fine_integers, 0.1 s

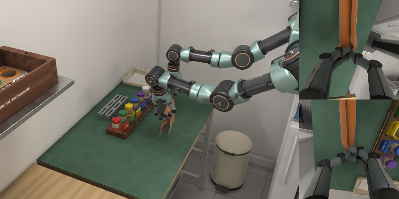R 629 -105 144, -1 4 -100, 97 26 0, 0, tips 0 -5 142, 12 7 145, -12 5 144. L 580 81 145, -18 -19 -96, -94 -25 23, 0, tips 0 7 142, 12 -4 145, -12 -6 144. Base. Camera 98 1353 1106, 34 -77 -54, -91 -42 2
62893,-10491,14352,-18901,-24655,-418,0,0,-469,14233,1152,661,14505,-1151,529,14430,57995,8107,14467,22904,-17407,-412,0,0,677,14221,1152,-443,14541,-1152,-641,14422,0,0,0

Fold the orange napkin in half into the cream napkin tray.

62936,-10232,14030,-19357,-24138,-472,0,0,1112,13335,1152,-717,13858,-1152,-733,13815,58949,8578,14081,22924,-18314,-689,0,0,-849,13398,1152,972,13793,-1152,545,13856,-4,1,0
